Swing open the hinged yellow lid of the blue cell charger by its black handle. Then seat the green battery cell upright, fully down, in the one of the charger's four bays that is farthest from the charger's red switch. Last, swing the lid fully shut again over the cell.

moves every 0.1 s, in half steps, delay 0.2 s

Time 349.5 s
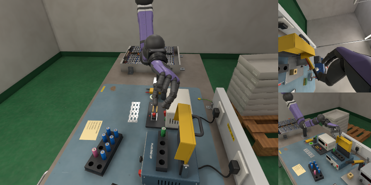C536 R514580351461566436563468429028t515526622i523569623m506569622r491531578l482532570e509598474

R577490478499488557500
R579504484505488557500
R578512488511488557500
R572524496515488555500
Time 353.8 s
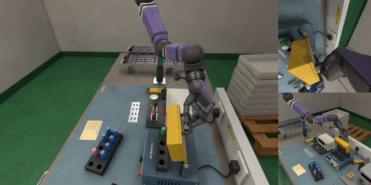C536 R536599347444540427578556471002t515541621i522555621m506560623r492529569l484531559e529585466

R462502504495500463500
R463506505493500462500t500516492m499485493r500500497
R462508507493500459500
R462512507493500459500
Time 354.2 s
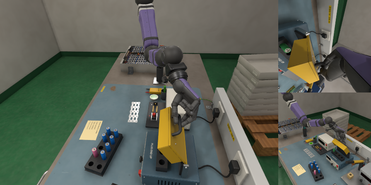C536 R528599348455549425589533469002t516541621i522555621m507561624r492528566l483531557e514592468

R462514507493500459500
R465518507493500459500
R465520507493500459500
R467522507493500459500
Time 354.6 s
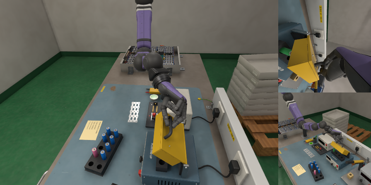C536 R521603349470556423594506468002t516541621i522556621m508561624r492528565l483531556e502595471

R467524507495500460500
R469528505495500460500t499515493i500496499m498484492
R472530505493500462500
R474530505495502463500
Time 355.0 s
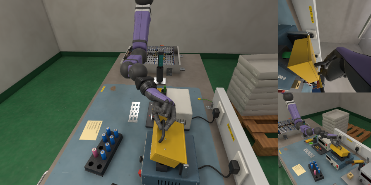C536 R515608350487559420592478469002t516541621i522556621m508561624r492528565l483531556e495597474

R477528505495502466500
R480528505495500469500t498513494i499497499m497486494
R482526504496500473500t498512495
R484520504499502482500t498510495i500498499m498487494
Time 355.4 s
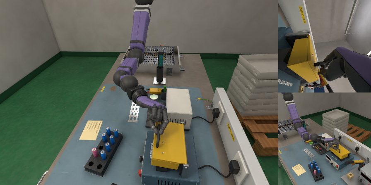C536 R512614350502557418583453470002t516541621i523556621m508561623r492528565l483531556e491598476

R489514503500502492500t499512495i500496499m500483493
Rt500512494i499494498m500481491
hold
Rt500511495m498482492
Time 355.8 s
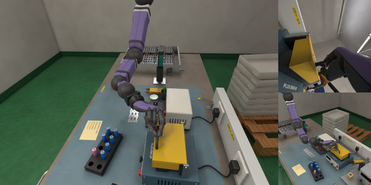C536 R511617350510554417576442472002t515542620i523557622m506563624r492528565l483531556e489598476

Rt500505498i500498499m499492497r500500499
Rt500499500i501501500m500501500r500499500
Rt500498500i501502501m500502500r499500500
R493510501t500496500i500503500m500502499r500500499
R494508500t500495500i499502500m500501499r500500499
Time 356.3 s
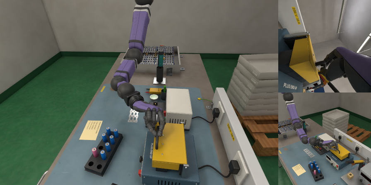C536 R511617350510554417576442472005t515542620i524559622m508566624r492528565l483531556e489598476

Rt500487501i500508500m499505499r500500503l499500504
Rt500486501i499509499m499505498r500501506l499500505
Rt500488501i499511499m498504498l499501510
Ri500508499r499503507l500500505
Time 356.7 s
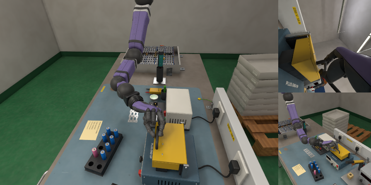C536 R510618351510555417576442471020t515534621i524567623m508572624r492528567l483531558e489598477

Ri501501500m499499500r499502507l500502507
R499486507i501497500m500497500r499502505
R496468521
R490448530504500501500i500498500m500498500r500501502l500501502
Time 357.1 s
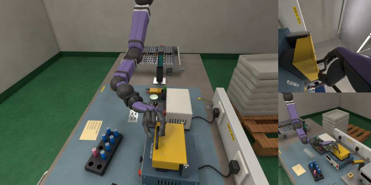C536 R510618351510555417576442471034t515525622i524574623m506574622r491530575l482532566e488598476

R487432530510500502500r500500501
R483412520518500502500
R480402514527500502500l500500501
R477398508531500503500
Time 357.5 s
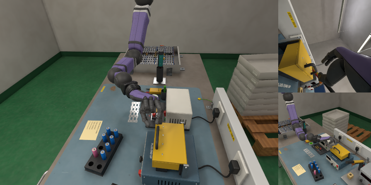C536 R508606356509559420576444468031t515525622i524571623m506571622r491531578l482533569e488601480

R479404507531498503500
R483420505524498502500l500500501
R486440506516500502500
R494466506510500502500
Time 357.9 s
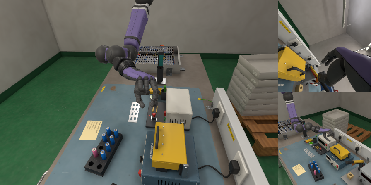C536 R503586359508574433578454457031t515525622i524571623m506571622r491531578l482533569e482590471

R499486501
hold
hold
hold
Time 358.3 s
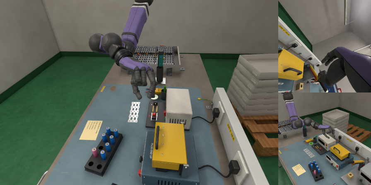C536 R502580360507578438578457455031t515525622i524571623m506571622r491531578l482533570e478582466

hold
hold
R503500500
hold
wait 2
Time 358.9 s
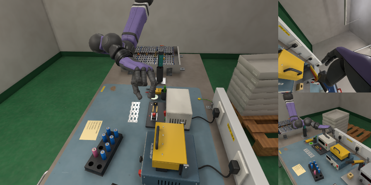C536 R502580360507578438578457455031t515525622i524571623m506571622r491531578l482533570e479582466

hold
hold
hold
hold
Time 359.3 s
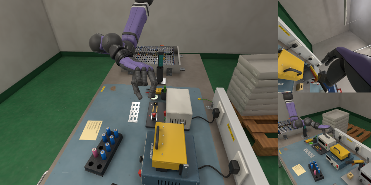C536 R502580360507578438578457455031t515525622i524571623m506571622r491531578l482533570e479583466

hold
hold
hold
hold
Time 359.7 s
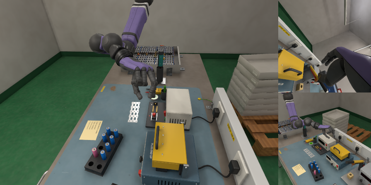C536 R502580360507578438578457455031t515525622i524571623m506571622r491531578l482533570e479583466

done
